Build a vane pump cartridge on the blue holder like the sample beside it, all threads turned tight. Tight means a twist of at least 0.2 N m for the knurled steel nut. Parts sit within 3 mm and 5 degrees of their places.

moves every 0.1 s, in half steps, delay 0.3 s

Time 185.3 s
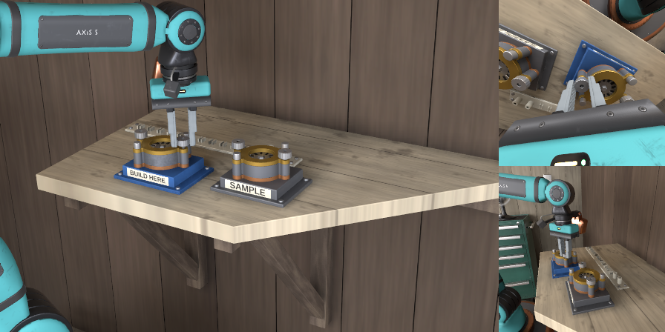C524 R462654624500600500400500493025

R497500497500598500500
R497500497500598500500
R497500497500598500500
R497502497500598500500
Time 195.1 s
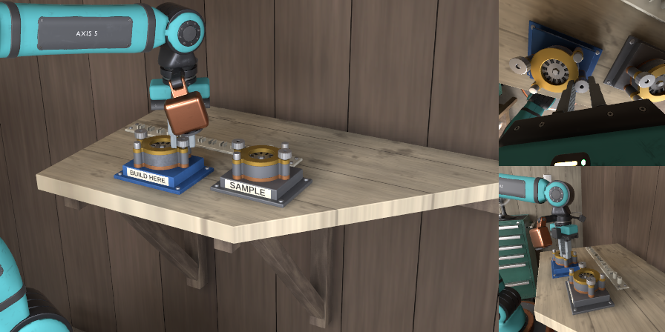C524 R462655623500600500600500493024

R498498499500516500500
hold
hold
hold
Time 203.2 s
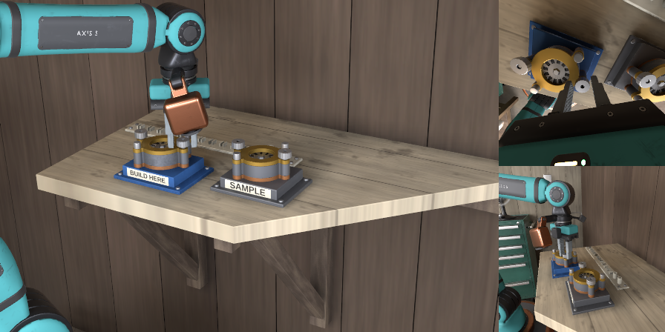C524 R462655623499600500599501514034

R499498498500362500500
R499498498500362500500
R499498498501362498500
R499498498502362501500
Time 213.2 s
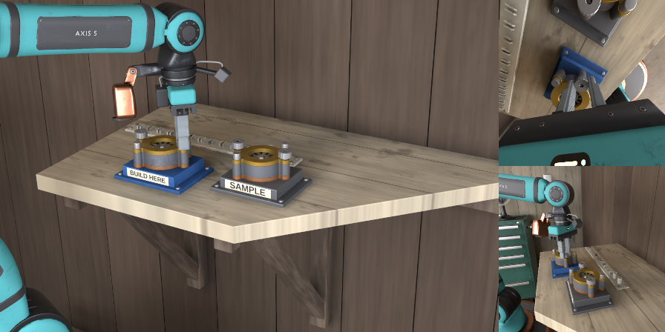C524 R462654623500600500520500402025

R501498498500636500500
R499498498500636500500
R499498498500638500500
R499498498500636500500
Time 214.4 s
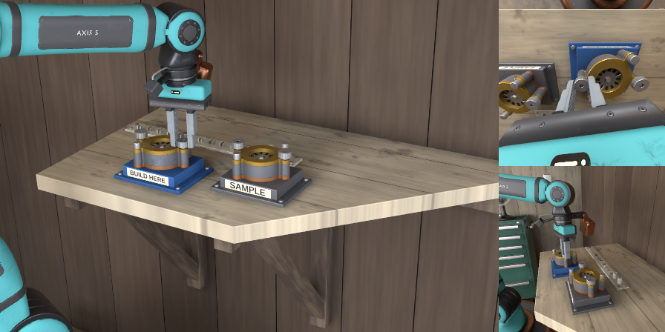C524 R462654624500600500408500539025

R497498497500636500500
R497498497500636500500
R497498497500636500500
R496498499500638500500
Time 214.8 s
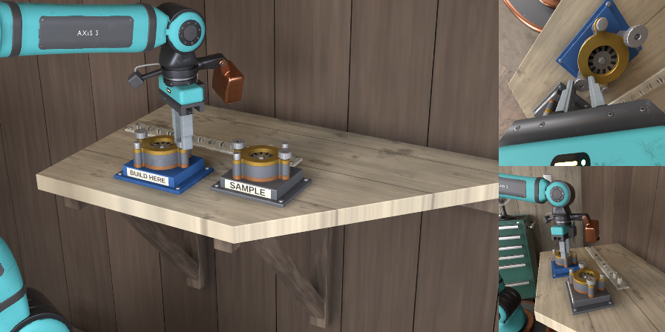C524 R462655623500600500464500593025

R496498499500638500500
R496498499500638500500
R496498499500630500500
R496498499500620500500
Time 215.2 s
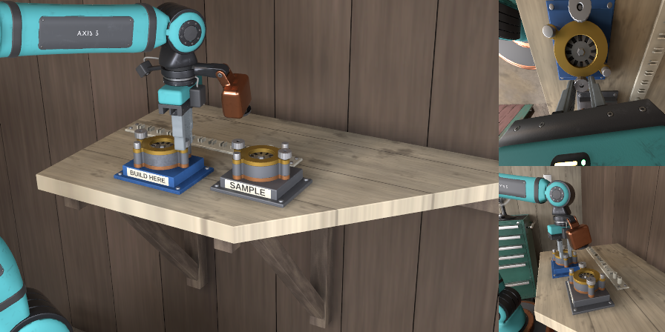C524 R462655623500600500541500591025

R496498499500604500500
R496498499500588500500
R496498499500572500500
R498498501500560500500
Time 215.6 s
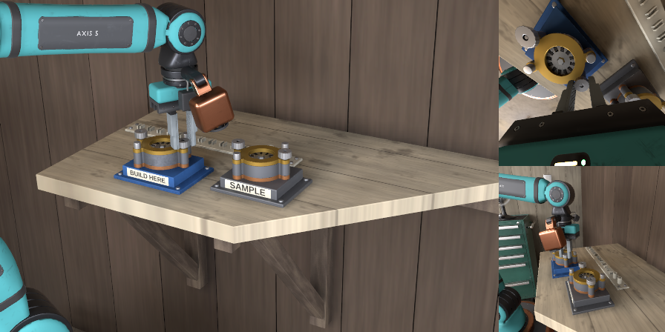C524 R462655623500600500592500539025

R498498499500544500500
hold
hold
hold
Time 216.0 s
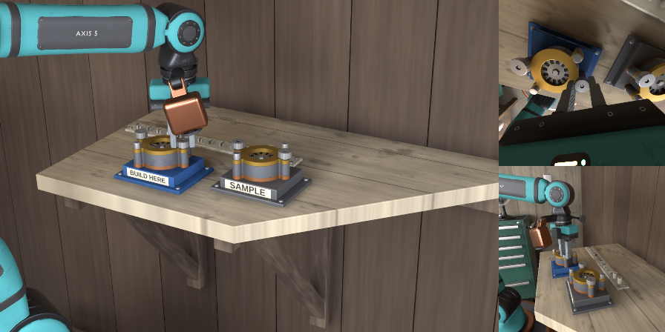C524 R462655624500600500600500499025

hold
R497498497500518500500
R497498497500534500500
R497498497500548500500
R498498499502552501500
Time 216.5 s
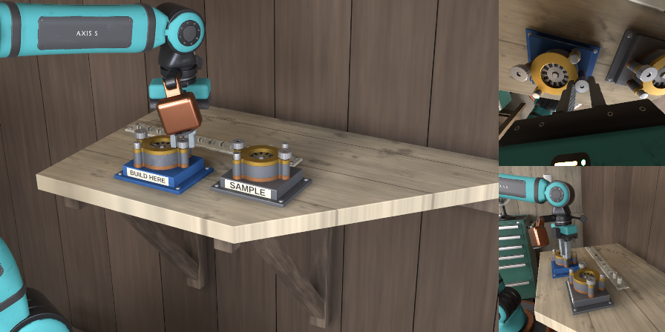C524 R462655624500600500600500492025

R498498499502554501500
R498498499500554500500
R498498499499554502500
R498498499499552502500
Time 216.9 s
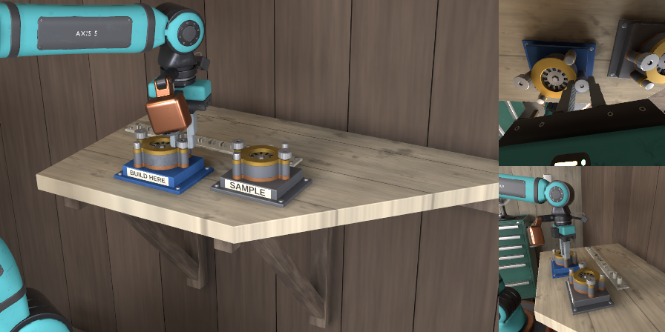C524 R462655623500600500596500471024

R499498498500538500500
R497498497
hold
hold
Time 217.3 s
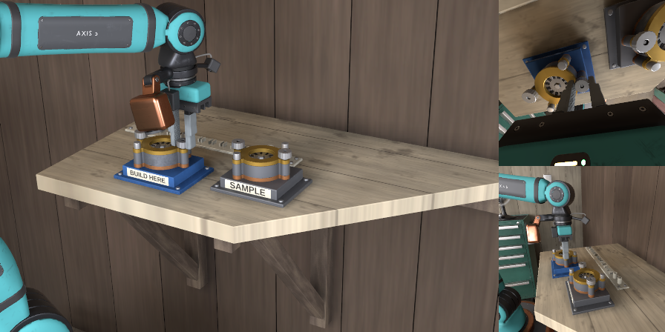C524 R462655624500600500583500444025

hold
R499498498500500500500
hold
hold
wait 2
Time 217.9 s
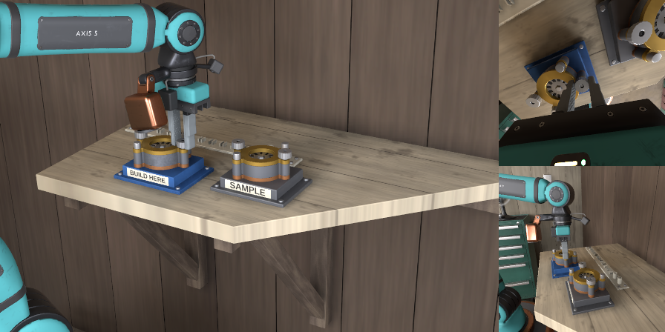C524 R462655623500600500578500437025

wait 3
R498498499500486500510
R498498499500466500509
R498498499500438500500
R499498498500418500500
R499498498500410500500
R499498498500414500500
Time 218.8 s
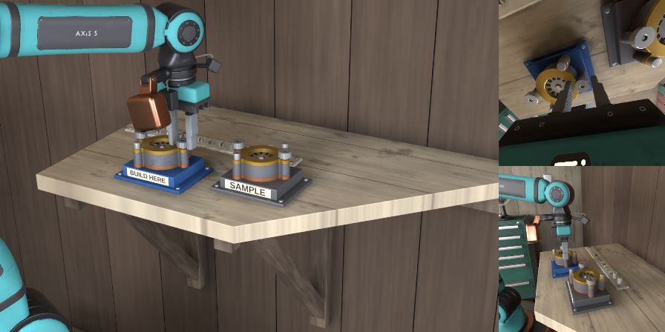C524 R462655624500600500584500446034

R499498498500440500500
R499498498500468500500
hold
hold
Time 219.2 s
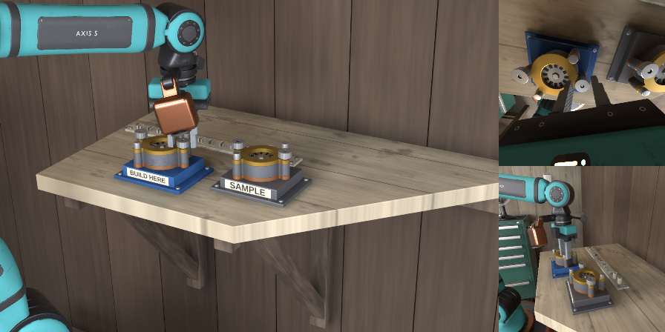C524 R462655623500600500600500493034

hold
R498498499500500500479
hold
hold
hold
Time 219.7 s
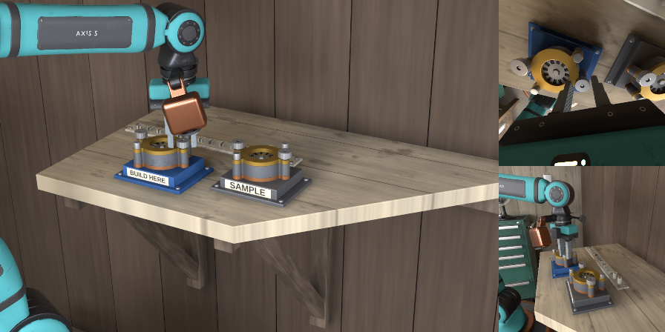C524 R462655623500600500600500502034

R499498498500502500500
R499498498500512500500
R498498499500524500500
R499498498500500500500
hold
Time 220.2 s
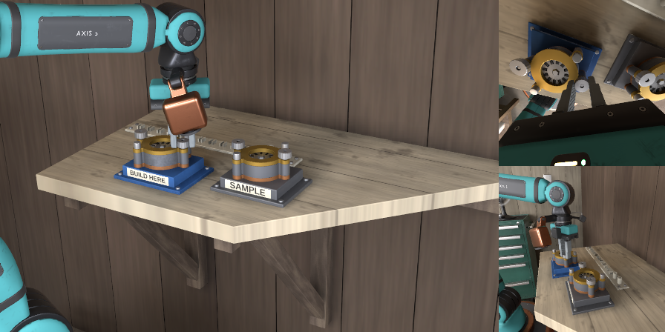C524 R462655623500600500600500502025

R499498498
hold
hold
R498498499500508500500
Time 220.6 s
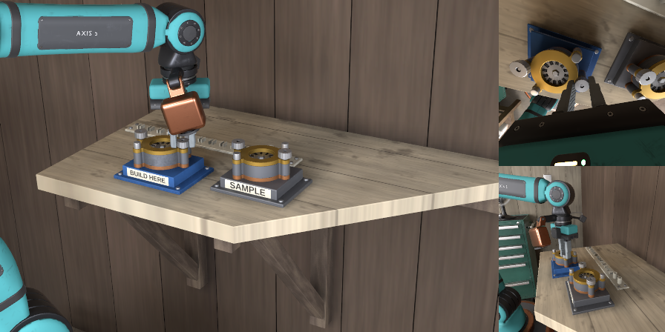C524 R462655623500600500600500500025

R498498499500516500500
R498498499500522500500
R499498498500524500500
hold
hold
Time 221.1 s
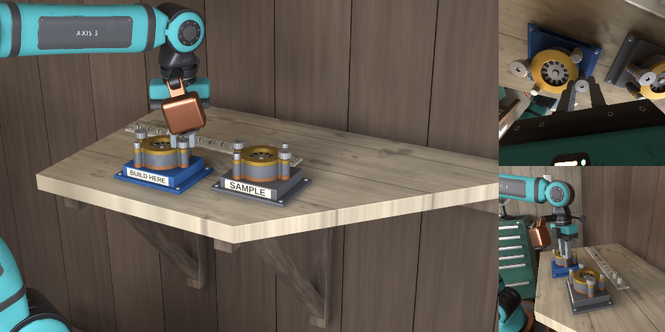C524 R462655623500600500600500498025

hold
hold
R499498498500504500513
R499496498
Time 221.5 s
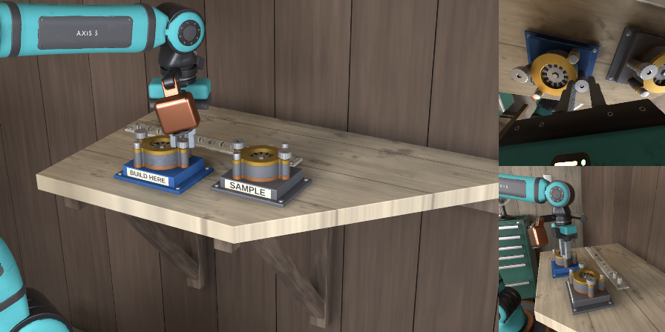C524 R462655623500600500599500489025

R499488498
R498476499
R498458499
R501438498502500501540
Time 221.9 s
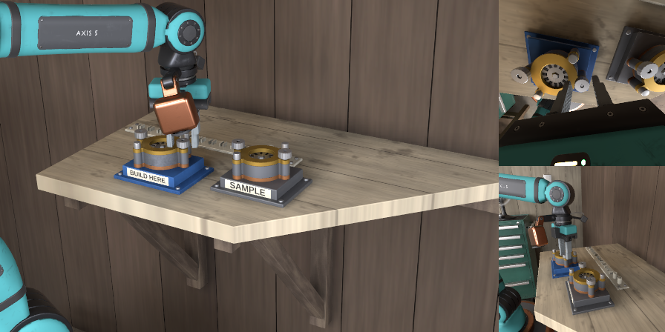C524 R462654623500600500599500487038

R499414498502500501540
R499396498500500500531
R495386497
R493384494
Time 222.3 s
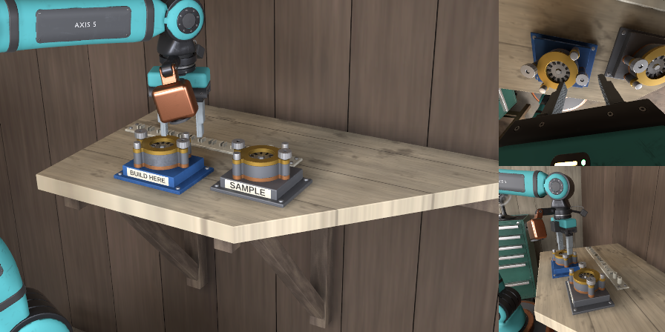C524 R462647623500600500599500487070

R491392494
R492404492
R493426494
R493444494
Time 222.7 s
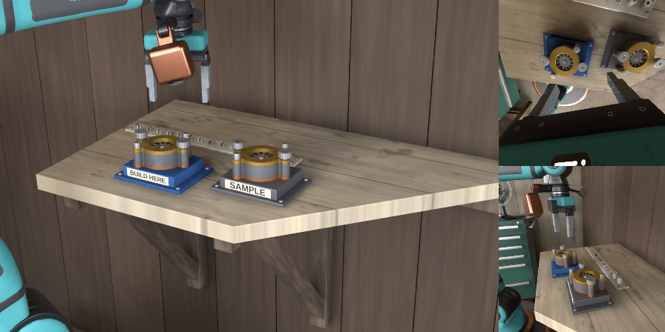C524 R461629623500600500599500487090

R493464494
R495478495
hold
hold
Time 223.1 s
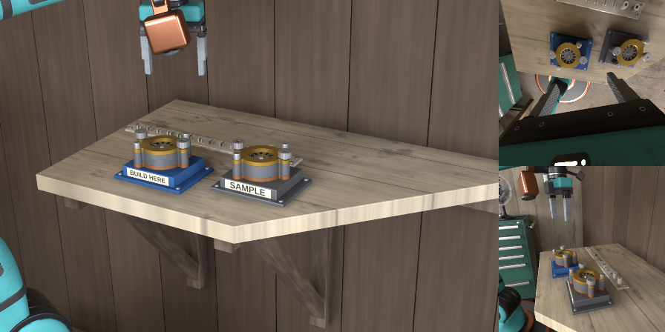C524 R460616622500600500599500487090

hold
hold
hold
hold
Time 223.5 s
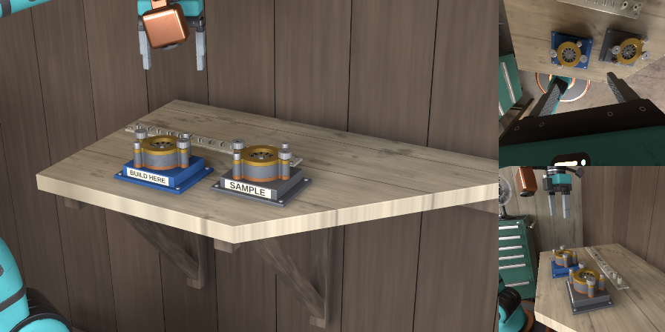C524 R460615622500600500599500487090

hold
hold
hold
hold
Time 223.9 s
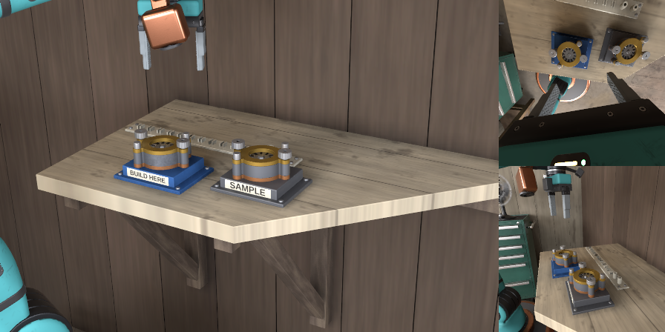C524 R460615622500600500599500487090

hold
hold
hold
hold
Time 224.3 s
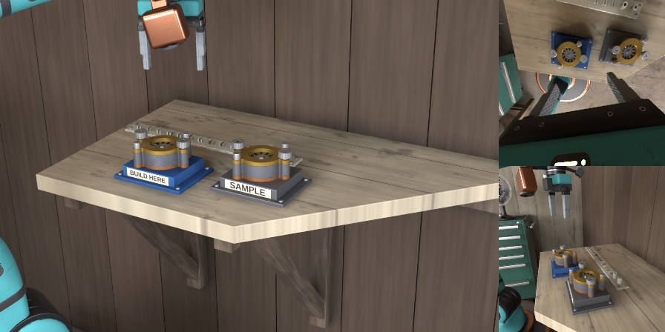C524 R460615622500600500599500487090

done
